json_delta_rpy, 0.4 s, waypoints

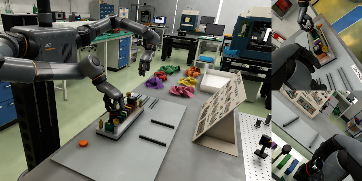R 500 -64 122, 0 0 -100, 100 9 0, 28, tips 12 24 123, 26 70 125, 6 69 124, -14 43 56. L 466 319 189, 0 0 -100, -18 98 0, 38, tips 17 -19 123, 26 -74 124, 6 -74 125, -13 -40 67. Base. Camera 887 -692 545, -38 83 -40, 89 44 7

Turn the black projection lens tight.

{"right": {"position": {"x": 0.2, "y": -0.8, "z": -0.1}, "rotation": {"roll": -0.4, "pitch": 0.4, "yaw": -9.6}, "grip": 0.13, "thumb": {"thumb_x": 12.0, "thumb_y": 34.9, "thumb_z": -13.0}, "index": {"index_x": -1.9, "index_y": -17.9, "index_z": -5.2}, "middle": {"middle_x": 0.0, "middle_y": -17.9, "middle_z": -7.2}, "ring": {"ring_x": 0.1, "ring_y": 0.0, "ring_z": -0.1}}, "left": {"position": {"x": 0.2, "y": -0.5, "z": 0.2}, "thumb": {"thumb_x": 0.0, "thumb_y": 0.1, "thumb_z": 0.0}, "index": {"index_x": 0.5, "index_y": 0.0, "index_z": 0.0}, "middle": {"middle_x": 0.0, "middle_y": -0.1, "middle_z": 0.0}, "ring": {"ring_x": -0.2, "ring_y": 0.0, "ring_z": 0.1}}}
